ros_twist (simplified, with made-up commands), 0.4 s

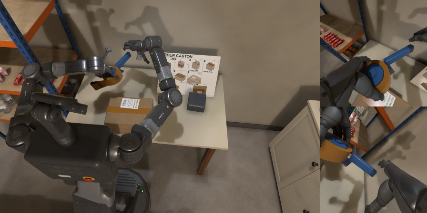R 628 -142 1179, 24 8 -97, 44 88 18, 96, tips 15 -36 106, 21 129 107, 4 130 108, -13 131 104, -31 125 83. L 494 -22 1150, 22 -48 -85, -59 -76 28, 96, tips 15 4 125, 21 -114 118, 4 -112 122, -13 -108 121, -28 -106 101. Base. Camera -326 -371 2047, 57 5 -82, 9 -100 0

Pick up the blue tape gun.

right_twist: {linear: {x: 0.000, y: 0.002, z: 0.000}, angular: {x: 0.00, y: 0.00, z: 0.00}}
right_gripper: {position: 0.096}
right_thumb: {thumb_x: 0.000, thumb_y: 0.000, thumb_z: 0.000}
right_index: {index_x: 0.000, index_y: 0.000, index_z: 0.000}
right_middle: {middle_x: 0.000, middle_y: 0.000, middle_z: 0.000}
right_ring: {ring_x: 0.000, ring_y: 0.000, ring_z: 0.000}
right_little: {little_x: 0.000, little_y: 0.000, little_z: 0.000}
left_twist: {linear: {x: 0.000, y: 0.002, z: 0.000}, angular: {x: 0.00, y: 0.00, z: 0.00}}
left_gripper: {position: 0.087}
left_thumb: {thumb_x: 0.000, thumb_y: 0.000, thumb_z: 0.000}
left_index: {index_x: 0.000, index_y: 0.000, index_z: 0.000}
left_middle: {middle_x: 0.000, middle_y: 0.000, middle_z: 0.000}
left_ring: {ring_x: 0.000, ring_y: -0.006, ring_z: -0.002}
left_little: {little_x: 0.000, little_y: 0.000, little_z: 0.000}
cmd_vel: {linear: {x: -0.124, y: 0.073}, angular: {z: 0.031}}
